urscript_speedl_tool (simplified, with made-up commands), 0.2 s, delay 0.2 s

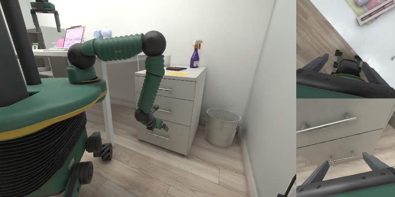R 62 462 730, 35 67 65, 88 0 -47, 110. L -626 -123 932, 0 100 0, 99 0 12, 110. Base. Camera 747, 0 34 94, 100 0 0

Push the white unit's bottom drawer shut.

halt
